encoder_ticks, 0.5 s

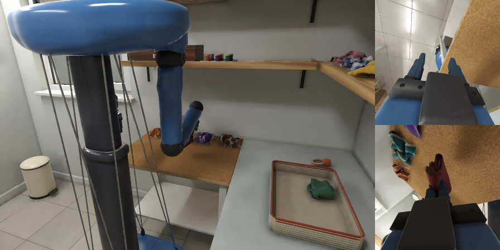R joints 3 -10 122 23 -90 46, 443 -139 937, 37 37 -85, -59 -62 -53, 12. L joints 23 3 109 0 -113 -18, 415 366 905, 0 -1 -100, 10 -99 1, 60. Torso joints 737. Base. Camera -758 -575 1460, 88 32 -35, 33 -94 -2
2079,1935,3441,2314,1024,2571,12,2314,2087,3292,2050,763,1848,60,737,0,0,2048

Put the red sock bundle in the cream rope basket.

2072,1935,3443,2311,1025,2578,6,2319,2088,3289,2051,765,1844,60,737,13,-114,2049
